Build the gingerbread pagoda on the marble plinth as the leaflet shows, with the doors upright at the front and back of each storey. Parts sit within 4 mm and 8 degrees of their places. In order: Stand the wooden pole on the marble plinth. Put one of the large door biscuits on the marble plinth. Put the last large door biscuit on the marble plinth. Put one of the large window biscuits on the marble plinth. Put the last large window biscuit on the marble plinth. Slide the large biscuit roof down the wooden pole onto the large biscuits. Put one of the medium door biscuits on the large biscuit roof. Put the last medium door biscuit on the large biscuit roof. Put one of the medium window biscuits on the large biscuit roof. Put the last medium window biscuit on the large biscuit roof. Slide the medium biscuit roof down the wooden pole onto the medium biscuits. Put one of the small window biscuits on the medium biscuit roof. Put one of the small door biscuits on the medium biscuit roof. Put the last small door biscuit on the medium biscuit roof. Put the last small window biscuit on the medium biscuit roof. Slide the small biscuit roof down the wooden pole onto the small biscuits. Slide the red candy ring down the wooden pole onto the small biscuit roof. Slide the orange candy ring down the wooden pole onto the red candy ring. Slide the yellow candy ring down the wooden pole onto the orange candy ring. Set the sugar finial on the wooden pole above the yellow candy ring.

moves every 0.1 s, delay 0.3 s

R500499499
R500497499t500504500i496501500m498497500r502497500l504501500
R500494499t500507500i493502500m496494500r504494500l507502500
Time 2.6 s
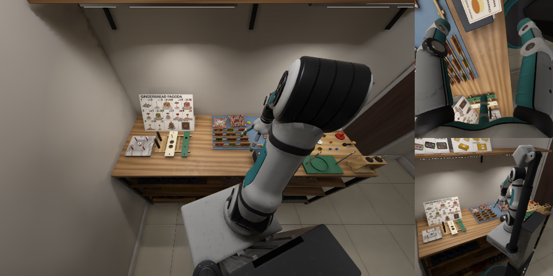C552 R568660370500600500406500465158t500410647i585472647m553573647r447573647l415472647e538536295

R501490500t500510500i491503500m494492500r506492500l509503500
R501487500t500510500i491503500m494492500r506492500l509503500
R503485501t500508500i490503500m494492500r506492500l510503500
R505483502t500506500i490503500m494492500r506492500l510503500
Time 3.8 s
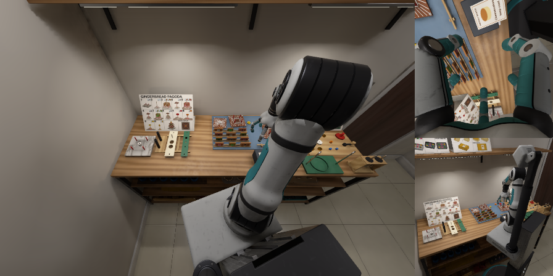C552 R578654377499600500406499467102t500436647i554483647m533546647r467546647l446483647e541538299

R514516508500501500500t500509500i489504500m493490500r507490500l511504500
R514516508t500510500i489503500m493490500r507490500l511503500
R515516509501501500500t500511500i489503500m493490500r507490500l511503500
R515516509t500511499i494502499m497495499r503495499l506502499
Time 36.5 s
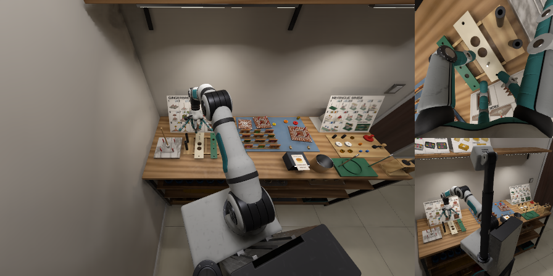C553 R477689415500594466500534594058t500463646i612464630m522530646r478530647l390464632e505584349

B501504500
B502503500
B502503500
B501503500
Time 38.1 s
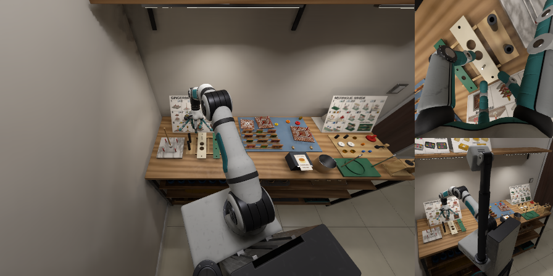C552 R476689415500594466500534594058t500463646i612464630m522530646r478530647l390464632e503585349

B523549500
B521545500
B516535500
B510521500
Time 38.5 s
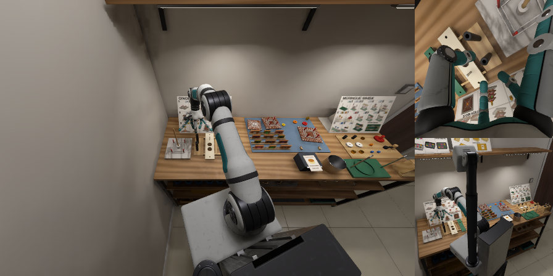C553 R476689415500594466500534594058t500463646i612464630m522530646r478530647l390464632e505585349

hold
hold
hold
hold
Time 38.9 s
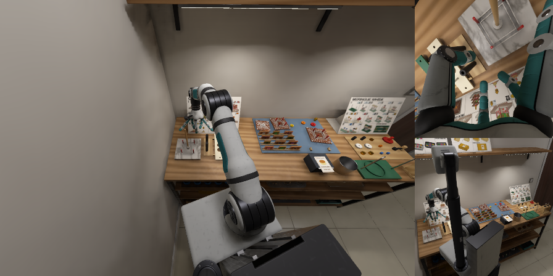C553 R478689415500594466500534594058t500463646i612464630m522530646r478530647l390464632e507584349

hold
hold
hold
hold
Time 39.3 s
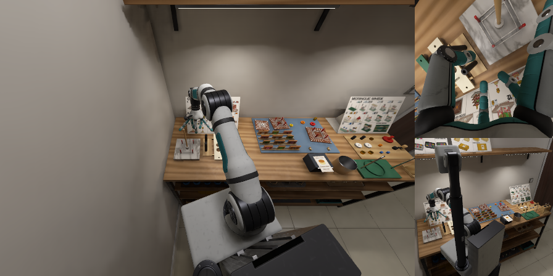C552 R476689415500594466500534594058t500463646i612464630m522530646r478530647l390464632e505584349

R497491499500501500500
R490486498500502500500
R477497498
R466515499
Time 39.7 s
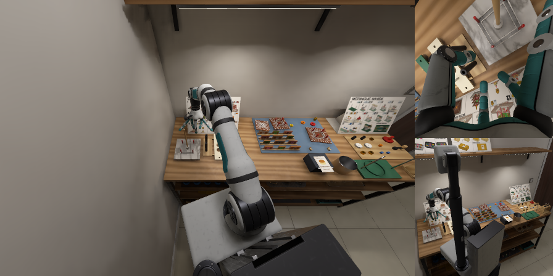C553 R476688415500594466501534594058t500463646i612464630m522530646r478530647l390464632e504584349

R464529501500499500500
R470535502500498501500
R482536502
R493533503
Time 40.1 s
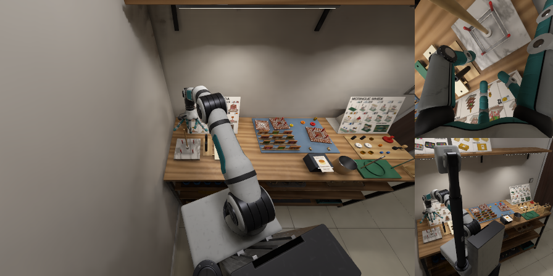C552 R463693415500594466501534594058t500463646i612464630m522530646r478530647l390464632e498592350

R500528503
R502523502
R502513501
hold
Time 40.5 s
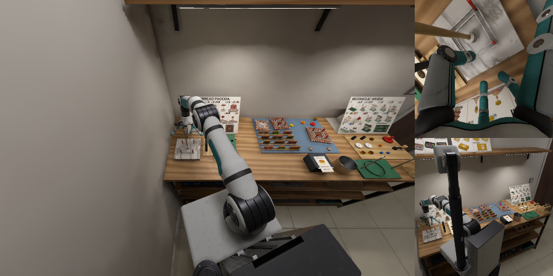C553 R458707416500594465500535594058t500463646i612464630m522530646r478530647l390464632e495605352

hold
R502499499
hold
hold
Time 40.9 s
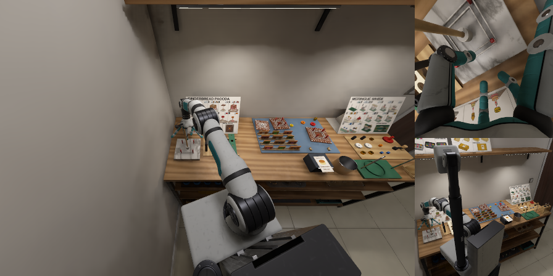C553 R458711417500594466500534594058t500463646i612464630m522530646r478530647l390464632e495608353

R501511500
R501522499
R501524498
R501517498
R502509498
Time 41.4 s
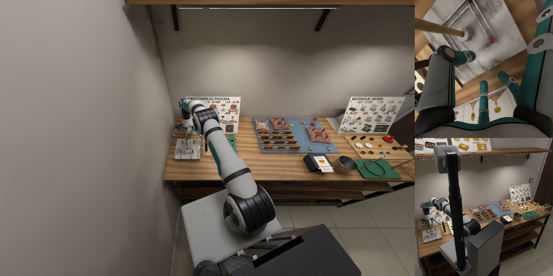C552 R458714417500594466500534594058t500463646i612464630m522530646r478530647l390464632e495612354

hold
hold
R501499499
hold
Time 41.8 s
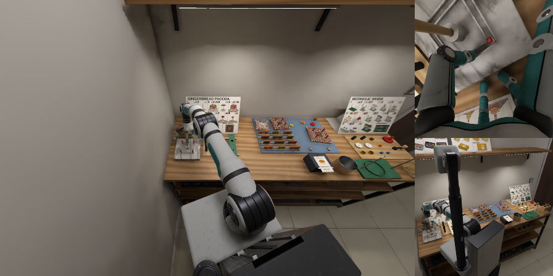C553 R458721416500594466500534594058t500463646i612464630m522530646r478530647l390464632e495616354

hold
hold
R501499498
hold
R501499499
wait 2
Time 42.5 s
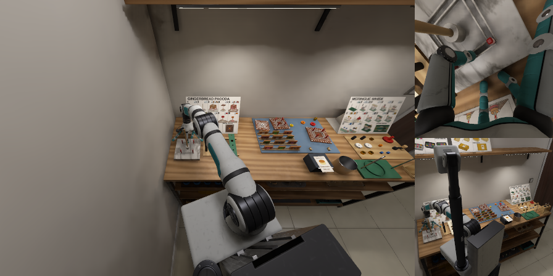C553 R458721416500594466500534594058t500463646i612464630m522530646r478530647l390464632e495616354

R501499498
R501499496
R501499494
R502498493
R502498493
R501499493500501499500
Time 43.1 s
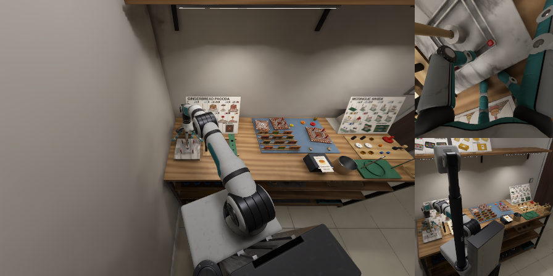C553 R458721415500594466500534594058t500463646i612464630m522530647r478530647l390464632e495614354

R501499492m500497499r500497499
R501500491m499495499r500495499
R501500490r500493499
R501501489m499492499r500491499
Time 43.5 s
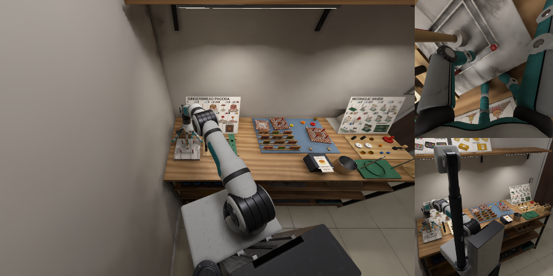C553 R458720413500594467501533594063t500463646i612464630m522534647r478535647l390464632e494610353

R501501489m499491499r500490499
R501501489m499489498r500489498
R501500490r500490498
R501499491m499491498
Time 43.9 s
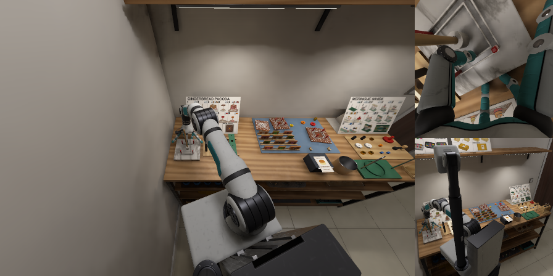C553 R458721411500594467501533594062t500463646i612464630m522533647r478534647l390464632e494607352

R502499491r500491498
R501499491
R501499491m499492499r501492498
R501499491r501492498
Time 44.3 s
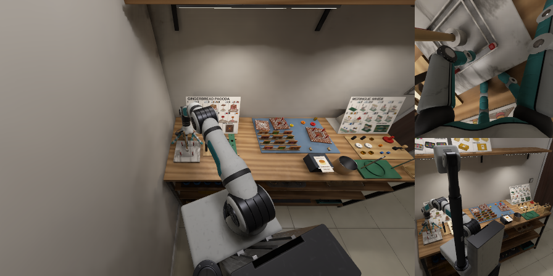C553 R458721409500594467501533594059t500463646i612464630m522531647r478531647l390464632e494606352

R501499491
R501499491
R501499493m500494498
Rr502493498
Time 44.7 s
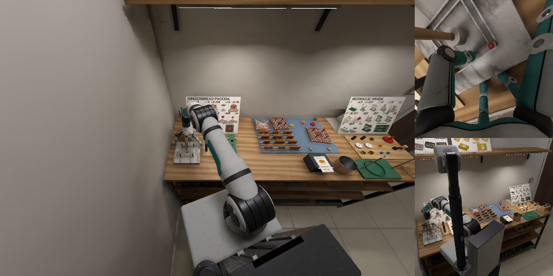C553 R458721406500594467501533594057t500463646i612464630m522529647r478529647l390464632e493603351

hold
Rr502494498
Rm500495498
hold
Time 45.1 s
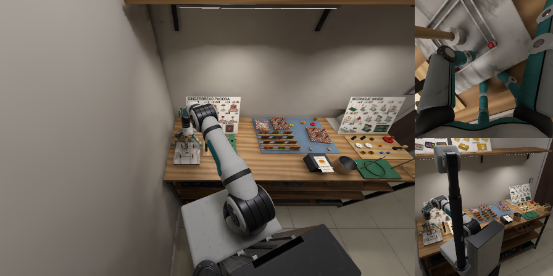C553 R458721405500594467501533594057t500463646i612464630m522529647r478529647l390464632e493602351

hold
R501498497i501499499m499496499r502495498l497499497
R501492501t500503500m500499500r501499500
R501485506t500507500m500501500r501500500
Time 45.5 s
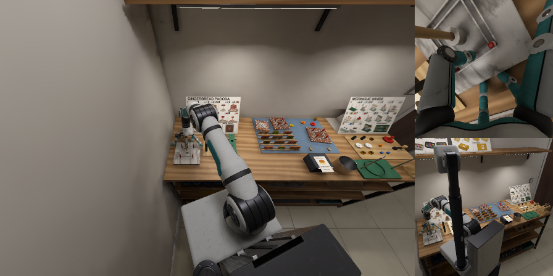C553 R458721405500594466501534594057t500463646i612464630m522529646r478529647l390464632e493602351

R501474508t500510500
R503466506t500511500r500501500
R508460503501498501500t500511500
R515457500502496502500t500501500m498498500r501498500
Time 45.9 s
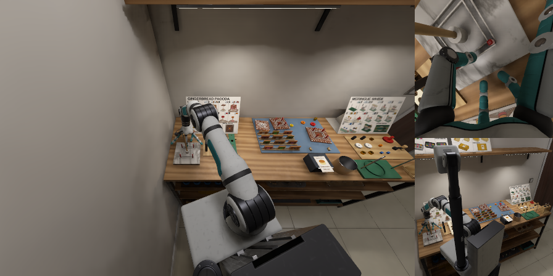C553 R458715407500594466501534594053t500470646i613463629m522529646r479529646l390464632e494600351

R524451501503496502500t500502498i498501502m496494499r504494499l499500499
R532449502504496501500t500502500i500501500m499498500r501498500l497499497
R543455505504497501500m498497500r502497500
R551465507504499501500t500503501i501500499m497496501r503496501
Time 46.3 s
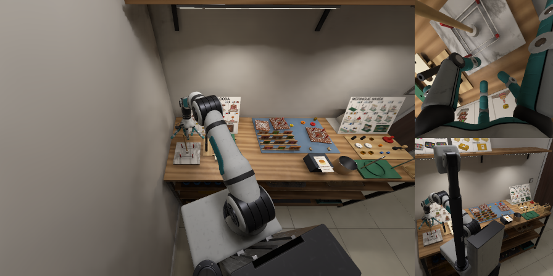C553 R464697408500595469496531595045t500477646i612463630m520528646r480527646l390464632e499585347

R558481510504501501500m495493500r505493500
R561495511503503500500m493491500r507491500
R563505512502504500500t500501500m498498500r502498500
R563508512503504500500t500505498i498500502m498498498r502498498l499500499
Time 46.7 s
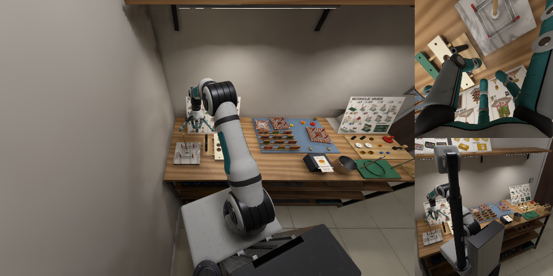C552 R484682412498597476494524597035t500481647i613464629m517523647r483523647l390464632e510571342

R562510511504504499500t500501500i500499500m499499500r501499500l497499497
R562510511504503499500t500499500m498497500r502496500l497499497
R562511510503502499500i501500499r502497501
R562511510503502498500m498497500r502497500
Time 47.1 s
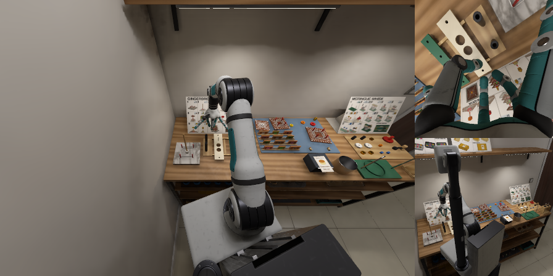C553 R510686417497598480500520598025t500484646i612463630m514519646r487518646l390464632e522570344

R561511510504502498500t500503499i500501500m499498499r501498499l498499498
R561511509504501498500t500500501i501500499m500500501r501499500
R561511509504501498500t500499500m499500500r501499500
R561512509503501497500t500498501i503499497m499499501r500500501l497499497
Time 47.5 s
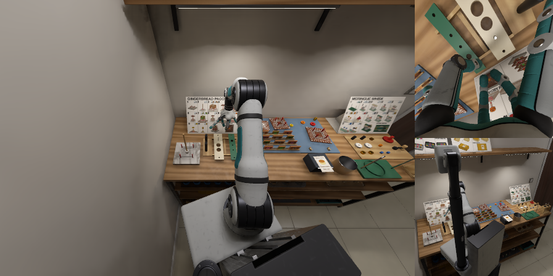C553 R536691422497599484503516599022t500482646i611464631m512516646r489515646l390464631e533573347

R559511509503500497500
R556511508503499497500
R552510508502500497500
R550510507502500497500
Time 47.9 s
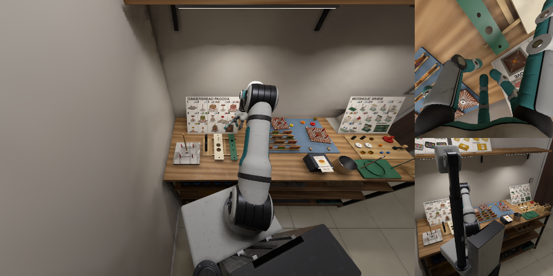C553 R562696427500599489504511599022t500481647i611464631m511516647r489515647l389464631e545580349

R547509507502499497500
R544508506502499497500
R541508506501499497500
R539508506501498497500
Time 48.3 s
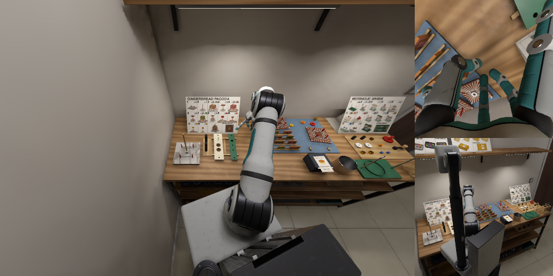C553 R582700430503600491504509600021t500481647i611464631m511515647r489515647l389464630e552587350

R535507505501498497500
R530505504
R518502501
R506500500501500499500
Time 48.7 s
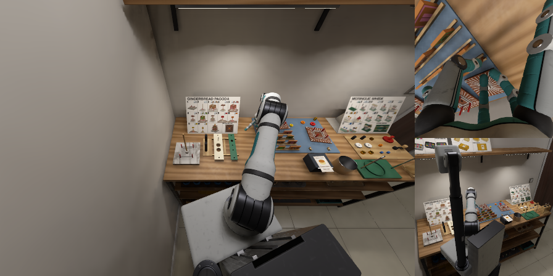C553 R601705433507599492502508600021t500481647i611464631m511515647r489515647l389464630e561600352

hold
hold
hold
hold
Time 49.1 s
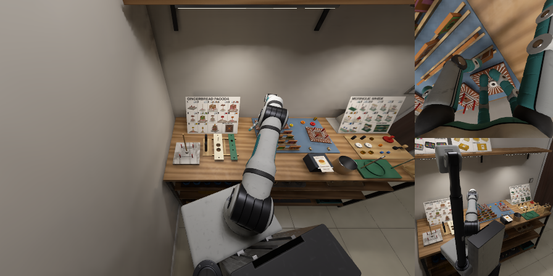C553 R606706434508599493502507600021t500481647i611464631m511515647r489515647l389464630e563604352

hold
R498498499
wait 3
R498510498500499500500
R498521497500498500500
